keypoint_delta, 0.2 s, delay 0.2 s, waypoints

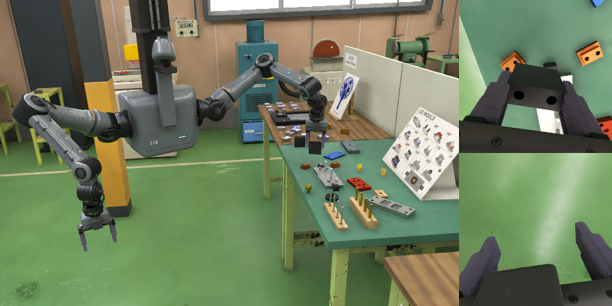R -510 792 1198, 0 100 0, -88 0 -47, 94. L 377 637 1710, 0 100 1, 96 1 -28, 58. Base. Camera 1574, -2 36 93, 100 4 0

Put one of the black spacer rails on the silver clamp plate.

R501500500500499500500499500 L518486404492499506509500488 B500500500
